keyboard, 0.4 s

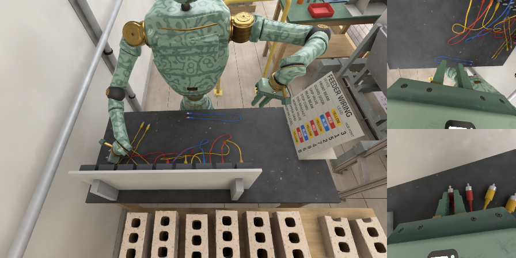R -538 953 398, -67 74 5, 7 0 100, 13. L 229 656 500, -34 94 2, -94 -34 5, 26. Base. Camera 969, -6 86 51, 100 7 0

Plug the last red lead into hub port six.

R> d9 r37 s1 q2 l1 x13
